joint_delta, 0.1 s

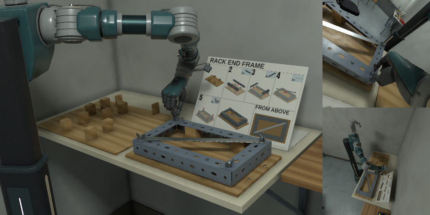R joints 72 81 -104 87 -68 92 32, 294 -443 85, -5 2 -100, -85 53 6, 0, tips 11 38 122, 16 60 125, 6 43 73, -10 40 65, -21 39 59. Torso joints 804. Base. Camera -1123 -645 633, 92 17 -34, 15 -99 -7

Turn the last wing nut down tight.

R520533518539488537510531t505474502i499521500m500500501r500500499l500500500 B500500500
